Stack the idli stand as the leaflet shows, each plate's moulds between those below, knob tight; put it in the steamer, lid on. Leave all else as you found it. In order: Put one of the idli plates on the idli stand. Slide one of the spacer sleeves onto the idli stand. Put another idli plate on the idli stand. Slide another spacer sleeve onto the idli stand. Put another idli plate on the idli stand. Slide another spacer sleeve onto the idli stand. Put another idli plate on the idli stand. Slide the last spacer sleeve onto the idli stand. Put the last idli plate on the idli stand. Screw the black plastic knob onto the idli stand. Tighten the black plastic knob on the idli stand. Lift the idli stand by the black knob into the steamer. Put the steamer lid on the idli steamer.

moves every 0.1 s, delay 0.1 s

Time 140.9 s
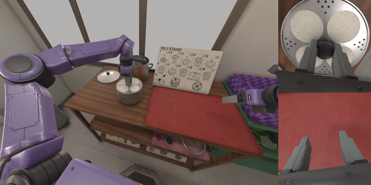C545 R598583318505582558600500492053e630567216 L481596364501600501478501402030e416543311 E517545

L501510500500551501500
L501509500500541501500
L501508500500532501500
L500508499500523500500
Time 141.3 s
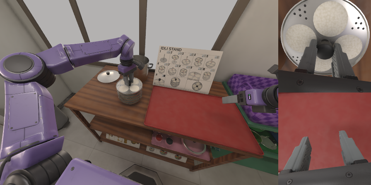C545 R598583318505582558600500492053e630567216 L481596364500600501428501430030e416543311 E517545

L500508500499515500500
L500508500499509500500
hold
hold
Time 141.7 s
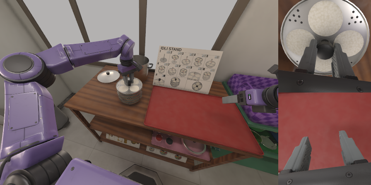C545 R598583318505582558600500492053e630567216 L481596364500600500421501439030e416543311 E517545

hold
L500503500500502500520
L500499500
L500497500
L500494500500497500500
